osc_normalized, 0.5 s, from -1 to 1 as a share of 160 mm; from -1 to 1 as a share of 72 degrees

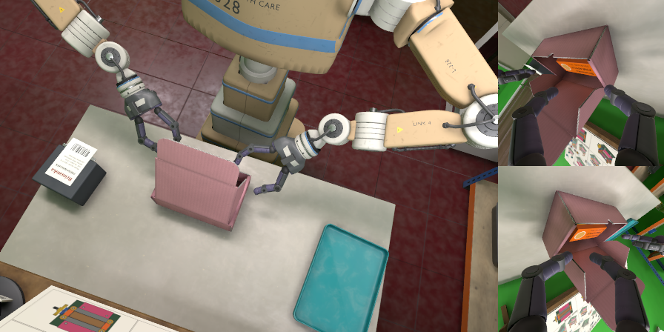R 412 -88 125, 43 70 -57, -52 71 47, 26, tips 0 -22 146, 0 21 147. L 396 130 124, 55 -61 -58, 39 80 -46, 73, tips 0 45 146, 0 -44 147. Base. Camera 650 189 854, -35 -9 -93, -39 92 6

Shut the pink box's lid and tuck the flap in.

[0.065, -0.251, 0.237, -0.034, -0.162, 0.269, 0.83, 0.000, 0.050, 0.000, 0.000, -0.055, 0.001, 0.279, 0.328, 0.120, -0.100, 0.144, -0.227, -0.17, 0.000, 0.000, 0.000, 0.000, 0.000, 0.000, 0.000, 0.000, 0.000]
